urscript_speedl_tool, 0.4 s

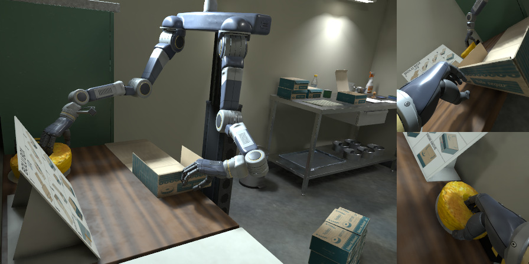R -510 476 1135, -4 100 -7, -41 -8 -91, 60, tips 16 7 125, 21 84 126, 4 79 125, -12 78 122, -27 87 109. L 14 483 967, -54 84 8, 83 55 -12, 25, tips 15 -27 124, 21 -67 126, 3 -67 125, -13 -68 121, -27 -70 109. Base. Camera 1358, 2 29 96, 100 -8 0

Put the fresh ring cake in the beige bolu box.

speedl(in_tool([0.012, -0.027, -0.089, 0.59, 0.00, 0.00]), a=5) # right
rq_move(137) # right
set_thumb([0.000, 0.000, 0.000]) # right
set_index([0.000, 0.000, 0.000]) # right
set_middle([0.000, 0.000, 0.000]) # right
set_ring([0.000, 0.000, 0.000]) # right
set_little([0.000, 0.000, 0.000]) # right
speedl(in_tool([0.025, -0.013, 0.022, 0.00, 0.00, 0.00]), a=5) # left
rq_move(188) # left
set_thumb([0.000, 0.000, 0.000]) # left
set_index([0.000, 0.000, 0.000]) # left
set_middle([0.000, 0.000, 0.000]) # left
set_ring([0.000, 0.000, 0.000]) # left
set_little([0.000, 0.000, 0.000]) # left
set_base([0.000, 0.000, 0.000])
